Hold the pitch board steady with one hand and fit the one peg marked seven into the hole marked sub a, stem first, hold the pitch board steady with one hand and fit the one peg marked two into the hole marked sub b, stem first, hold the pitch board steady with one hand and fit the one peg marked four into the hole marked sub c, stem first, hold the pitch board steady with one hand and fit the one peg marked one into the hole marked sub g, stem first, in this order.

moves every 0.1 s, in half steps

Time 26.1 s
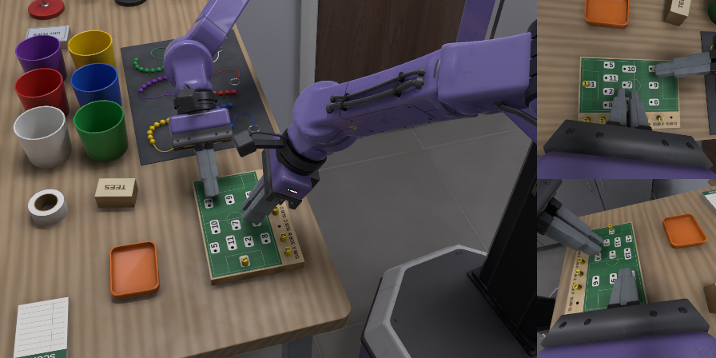C546 R473686416518561423403499477000e510621520 L488683404450587497494500600009e565584363

L529486494
L556494488
L555502490
L532506492
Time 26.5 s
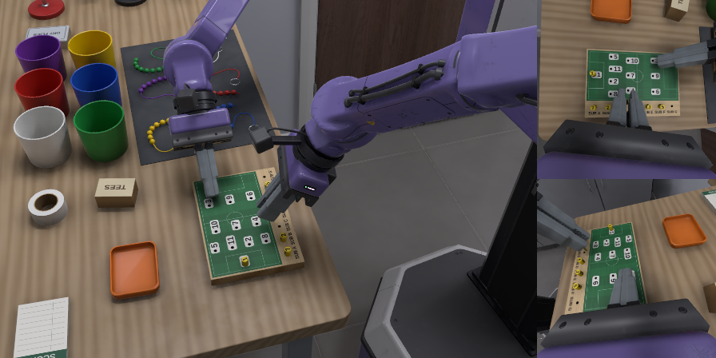C546 R473686416518561423403499477000e510621520 L495681403450586497494499600009e569579361

L510508496499500498500
hold
hold
hold
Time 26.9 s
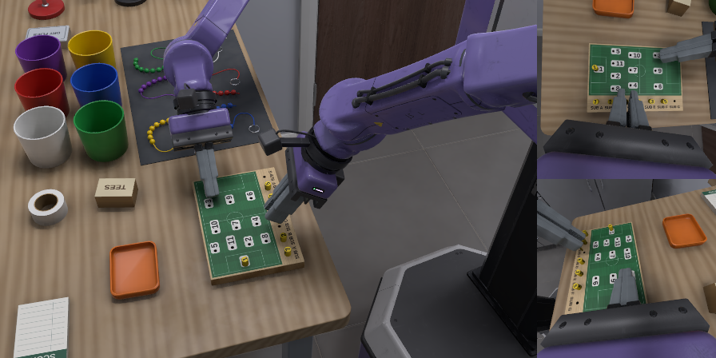C546 R473686416518561423403499477000e510621520 L497681403450587497494500600009e569579360

hold
L497506499
L497510499
L497514499
L497514499
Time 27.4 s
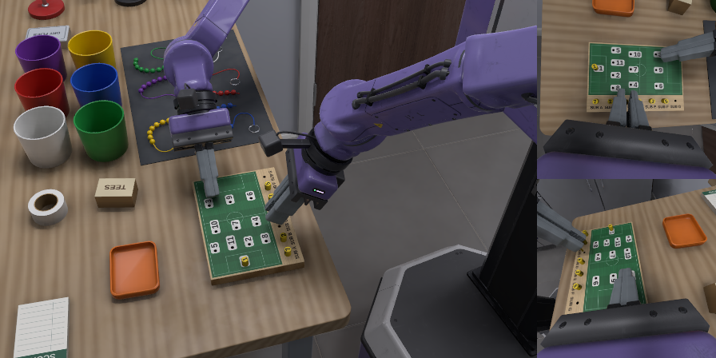C546 R473686416518561423403499477000e510621520 L497682403450587497494500600009e569579361

hold
L496508500
L496508500
L496508500
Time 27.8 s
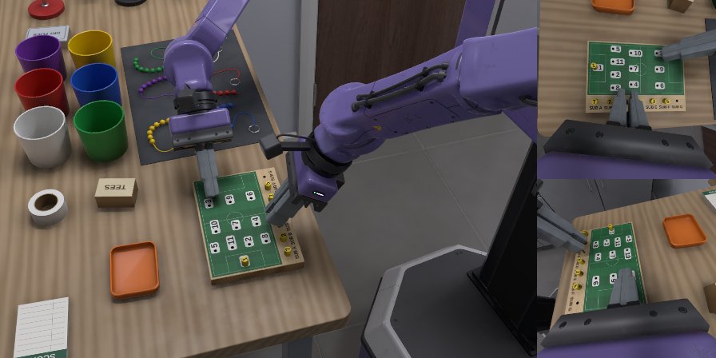C546 R473686416518561423403499477000e510621520 L497683403450587497494500600009e569580361

L496510498
L497512499
L497514499
L497514499
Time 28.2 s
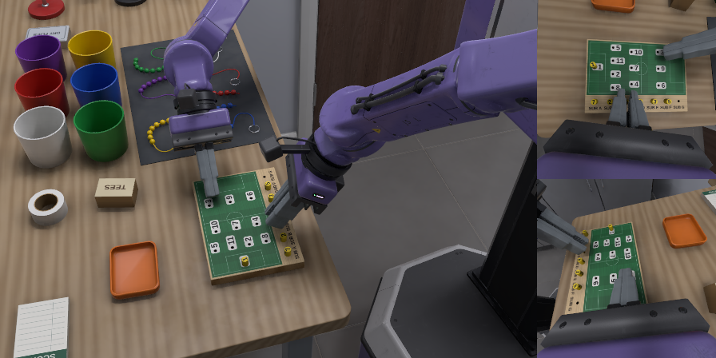C546 R473686416518561423403499477000e510621520 L497685403450587497494500600009e568581361

L497516499
L497514499e495504508
L496512500e496502509
hold
